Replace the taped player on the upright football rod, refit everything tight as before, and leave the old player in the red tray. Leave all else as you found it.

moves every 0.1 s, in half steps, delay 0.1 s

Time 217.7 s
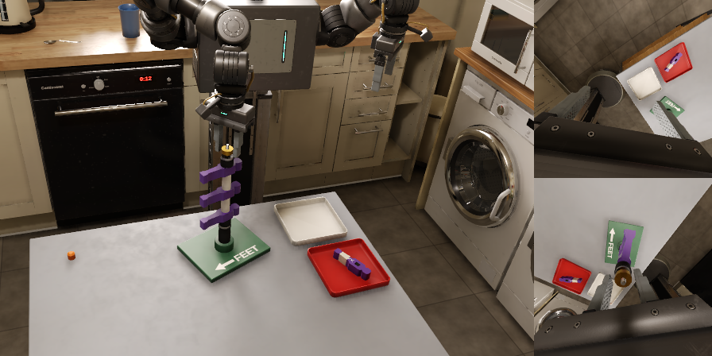C536 R489682527499600500406500535038e439594563 L587658587500600500456500410110e624582640

R500500502500388500500e496502497
R500500500500388500500
R500500500500388500500e496504497
R500500500502388500500
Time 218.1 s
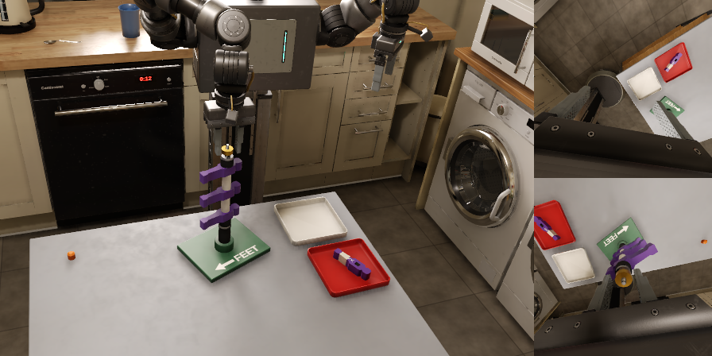C536 R489682527499600500409499459038e439593563 L587658587500600500456500410110e624582640

R500500500502388500500e496504497
R500498500500388500500
R500500500500388498500e496502497
R500500500500388500500
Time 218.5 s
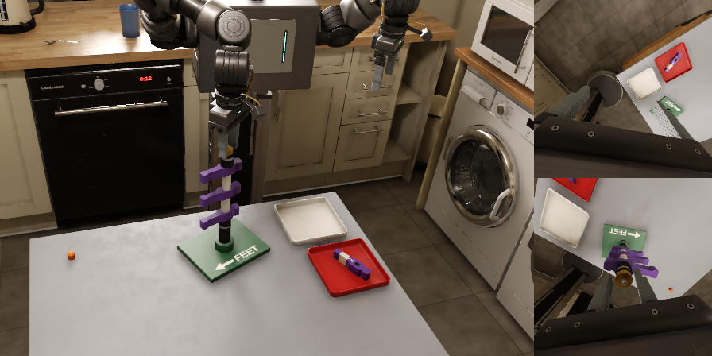C536 R489682527499600500465500406038e439594563 L587658587500600500456500410110e624582640

R498500500502388500500e498504498
R500498500502388500500
R500500500502392500500e496506497
R500500500500406500500
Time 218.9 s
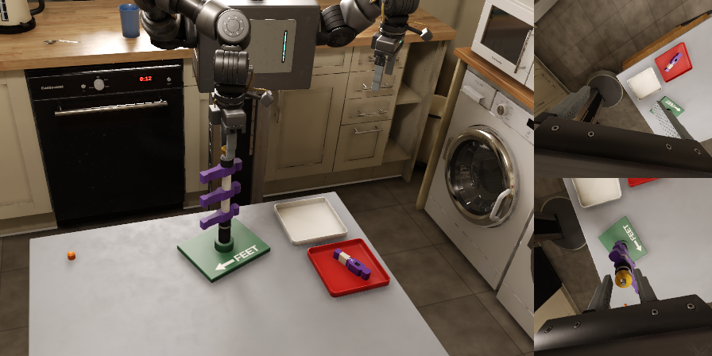C536 R489682527499600500542501409038e439593563 L587658587500600500456500410110e624582640

R498500500500426500500
R500500500500458500500
R500500502500482500500
hold
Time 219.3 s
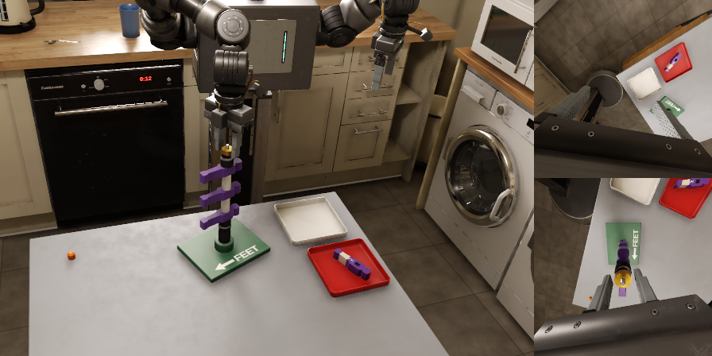C536 R489682527499600500582501442038e439593564 L587658587500600500456500410110e624582640

R500500500500500500462
hold
hold
hold
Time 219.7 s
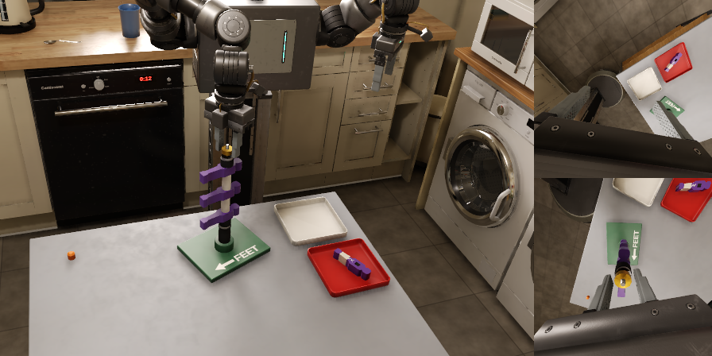C536 R489682527499600500583501444030e439593564 L587658587500600500456500410110e624582640

hold
hold
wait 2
R500500500500516500500
R500502500500536500500
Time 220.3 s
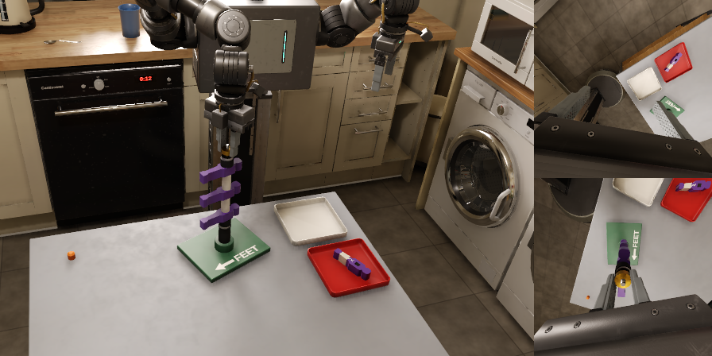C536 R489682527499600500582501443025e439593564 L587658587500600500456500410110e624582640

R500502500500568500500
R500502500500594500500
R500502500498608500500
R500502500498612500500
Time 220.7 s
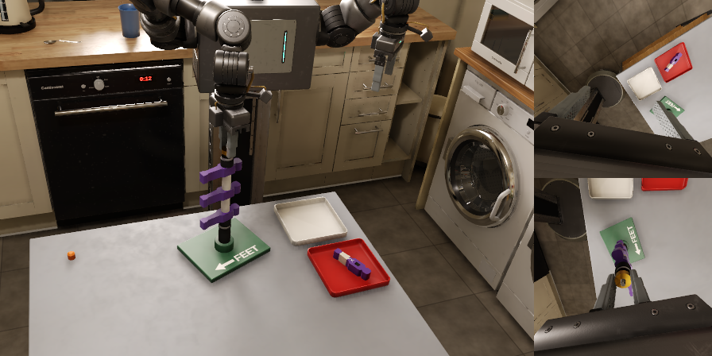C536 R489682527499600500544501410025e438595562 L587658587500600500456500410110e624582640

R500502502498612500500
R500502502498612500500
R500500502498610500500e498502498
R500500502500612500500
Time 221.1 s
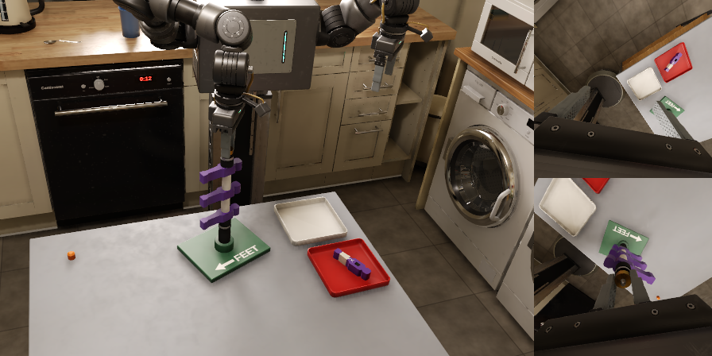C536 R489682527500600500468500405025e437600559 L587658587500600500456500410110e624582640

R500500502500612500500e502496502
R500500502498612502500e500498502
R500500502498612502500e500500500
R499500504500610502500e500500500
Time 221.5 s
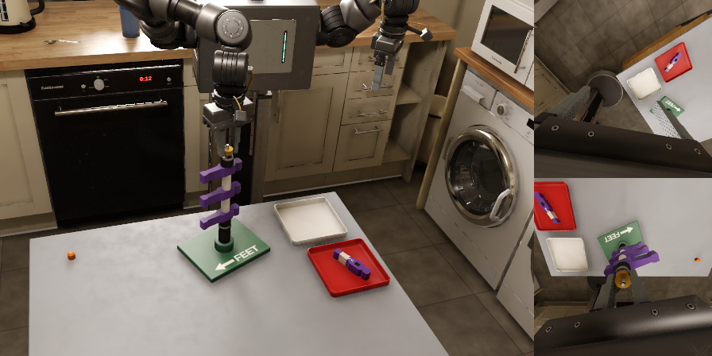C536 R489682527500600500410500456025e437599559 L587658587500600500456500410110e624582640

R499500504500610500500e502498500
R501500504500612500500e504494503
R501500504500612502500
R501500504500612502500e504498501
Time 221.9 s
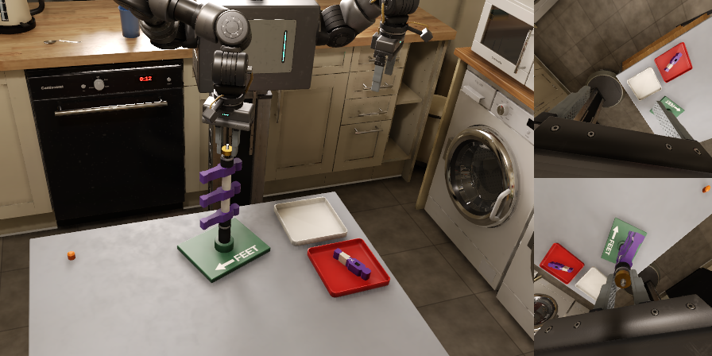C536 R488682527500600500405500531025e436599559 L587658587500600500456500410110e624582640

R502500502500612500500
R502500502500612500500e502498502
R502500502500610500500e504498503
R502500502500612500500
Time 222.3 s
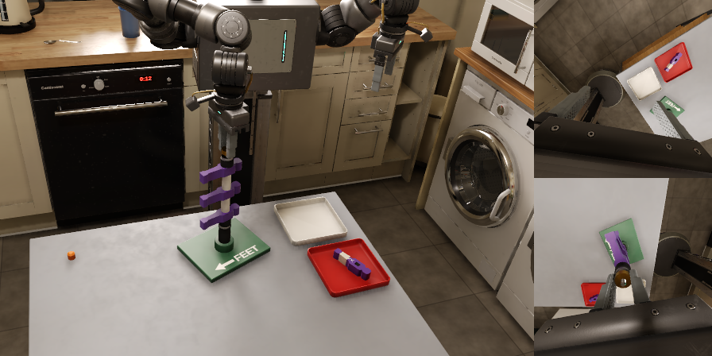C536 R488682527500600500454500589025e436599559 L587658587500600500456500410110e624582640

R502500502500612500500e502500500
R502500502500610500500
R502500502500610502500e504494503
R502500500500610502500
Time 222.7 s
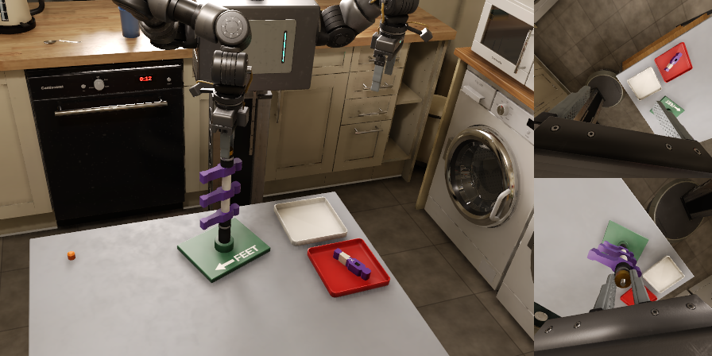C536 R488682527500600500530500595025e436600559 L587658587500600500456500410110e624582640

R502500500500610500500e504498501
R502500500498608500500e502498502
R502500500498594502500
R502500500500574500500
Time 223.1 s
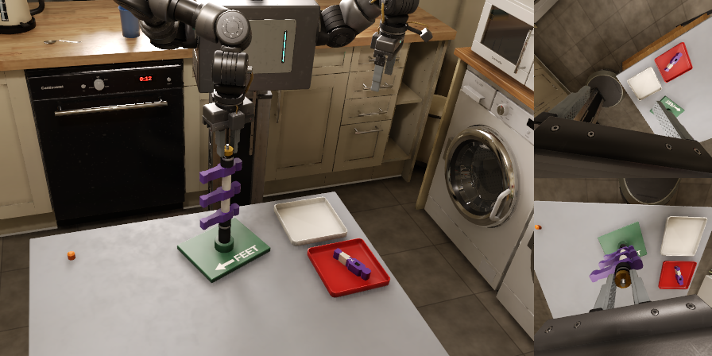C536 R488682527500600500588500548025e436599559 L587658587500600500456500410110e624582640

R502500500500544500500
hold
hold
hold
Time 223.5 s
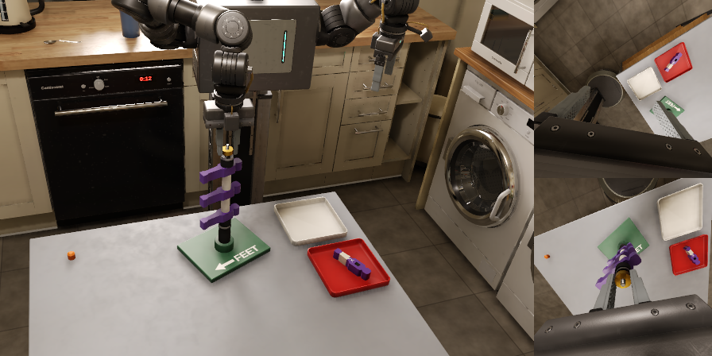C536 R489682527500600500597500523025e436601558 L587658587500600500456500410110e624582640

R502500500500500500513
hold
hold
hold
R498498500500490500500
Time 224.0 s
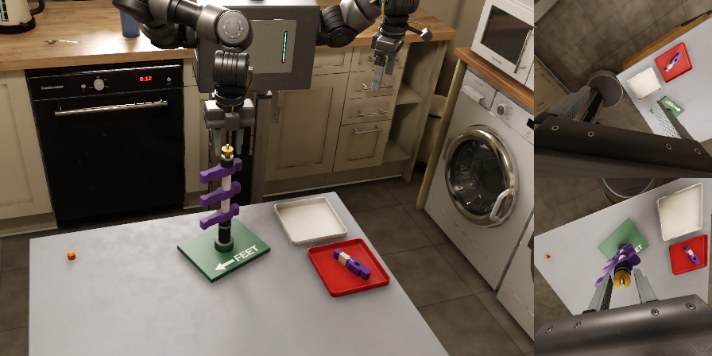C536 R489682527500600500597500523038e436601558 L587658587500600500456500410110e624582640

R498498500500476500500
R500500500500450500500e505486507
R500500500500420500500
R500500500500396500500
